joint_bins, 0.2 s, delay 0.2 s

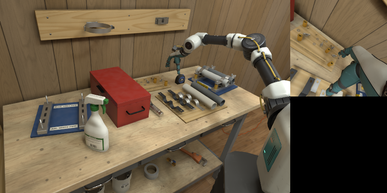R joints -25 119 60 -65 43 -158, 502 -635 174, 0 0 -100, 75 -66 0, 96, tips 15 -12 123, 23 106 124, 6 106 125, -10 40 66, -22 39 60. Torso joints 311. Base. Camera 347 512 666, 23 -82 -53, -95 -32 8

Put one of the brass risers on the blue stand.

129 128 128 127 128 128 255 128 128 128 128 128 128 128 128 128 128 128 128 128 128 128 128 125 99 146
